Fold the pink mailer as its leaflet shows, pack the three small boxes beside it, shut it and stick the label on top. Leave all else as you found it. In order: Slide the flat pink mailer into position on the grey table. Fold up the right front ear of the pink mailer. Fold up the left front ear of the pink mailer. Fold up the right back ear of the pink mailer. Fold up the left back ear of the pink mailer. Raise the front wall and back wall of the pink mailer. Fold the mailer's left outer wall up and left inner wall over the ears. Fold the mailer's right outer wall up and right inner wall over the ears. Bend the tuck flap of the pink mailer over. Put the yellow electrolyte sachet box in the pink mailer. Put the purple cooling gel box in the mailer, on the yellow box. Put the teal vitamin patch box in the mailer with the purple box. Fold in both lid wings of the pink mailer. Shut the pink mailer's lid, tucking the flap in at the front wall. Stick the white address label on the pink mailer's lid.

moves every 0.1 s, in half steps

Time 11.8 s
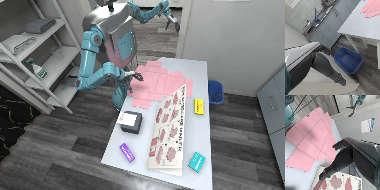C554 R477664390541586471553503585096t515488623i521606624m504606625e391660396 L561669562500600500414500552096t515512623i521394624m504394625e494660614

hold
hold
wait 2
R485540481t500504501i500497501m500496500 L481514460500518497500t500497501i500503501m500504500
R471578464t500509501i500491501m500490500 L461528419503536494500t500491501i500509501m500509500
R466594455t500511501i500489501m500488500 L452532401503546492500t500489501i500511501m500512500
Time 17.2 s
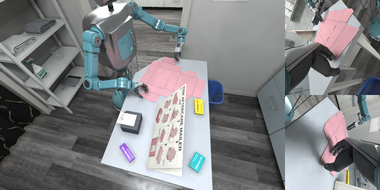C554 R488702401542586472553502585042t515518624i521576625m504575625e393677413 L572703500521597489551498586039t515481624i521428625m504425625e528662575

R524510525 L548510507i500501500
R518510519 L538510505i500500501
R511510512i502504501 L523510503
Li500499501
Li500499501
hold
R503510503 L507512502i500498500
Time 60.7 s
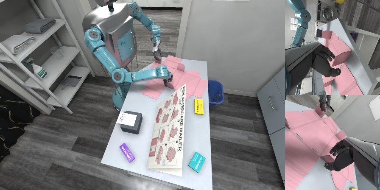C554 R534692415509599494552500585035t516522624i521572625m504572625e452655406 L526692491547583471552500585039t515483624i521428626m504428625e512669592

Rt500503500i500495500m500495500 Lt500496500m500505500
R501500501t499504500i500494500m500495500 L500500497499500499500t500496500i500506500m500505500
R500500503i500494500m500495500 L500500497t500496500i500506500m500505500
Rt500504500i500495500m500495500 Lt500496500i500506500m500505500
R501500501t500504500i500494500m500495500 L499500499t500496500i500506500m500505500
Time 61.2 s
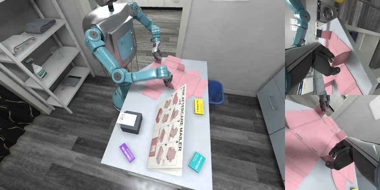C554 R534692416509599494552500585022t515527624i521564626m504565626e452656406 L526693490548583470552500585026t516477624i521437626m504435625e511669592

R501500501t500504500i500494500m500494500 L497500497t500496500i500506500m500505500
Rt500504500i500494500m500495500 Lt499496500i500506500m500505500
R501500501t500504500i500494500m500494500 L499500499t499496500i500506500m500505500
R501500501t500504500i500494500m500494500 L500500497t500495500i500506500m500505500
Rt500505500i500494500m500494500 L500500497t500495500i500506500m500505500
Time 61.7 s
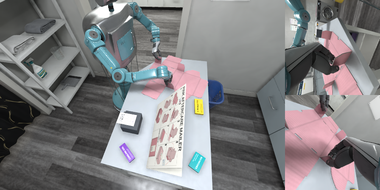C554 R535692416509599494552500585008t515532624i521555626m504556626e452656407 L526692489548583470552500585012t515471624i521445626m504443625e511670591

R500498503t500505500i500494500m500494500 L499500499t500495500i500505499m500505500
Rt500505500m500495499 L499500499t500495500m500505500
R501500501t500505500 L497500497t500495500m500505500
R501502501t501507498i499494498 Lt500495500
R501500501t502520491i498485493m500494496 L499500499t500497499m500501499
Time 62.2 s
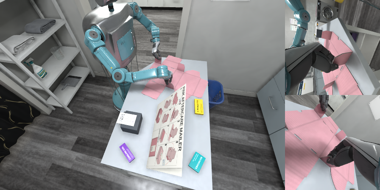C554 R535692416509599494552500585000t515537625i521551626m504552625e452656407 L525692489548583470552500585001t515465625i521449625m504449626e511670591

R501500501t504532484i497477488m501490494 L499500499t502485495i499510496m500504497
R501500501t505534481i498475486m501489493 L499500496t503473488i498519491m501509495
R501500501t505534482m501489494 Lt504467483i497524487m501511494
R500500503i498476487 L500500497501500501500
R497506506496500493500 L503504497504500507500t504467483m500511494
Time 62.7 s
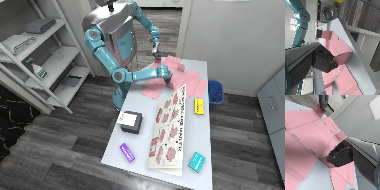C554 R535692417510599494553500585000t516538624i521550625m508550624e453656407 L525692488547583471552500585000t516462623i521451625m505451624e511671590

R493510504492500486500 L507508496507500513500
R489512505486500480500 L511510495512500519500
R486514508483500477500 L516510493517500523500
R481516510484500474500 L519510490518500524500
R481516510484498474500 L520512489516500526500
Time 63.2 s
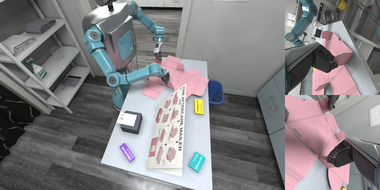C554 R533692419531593481553500585000t515538624i521550625m508550624e442663405 L527692487531593480553500585000t516462623i521451625m508451624e517670582

R480518511484498474500m497488493 L523514489518500527500
R480520511484500474500 L524516488519500529500
R477522511482500476500 L524518488519500529500
R477524511482500476500t507533483m501490495 L524520488518500527500
R477526514485500478500 L526522486518500527500
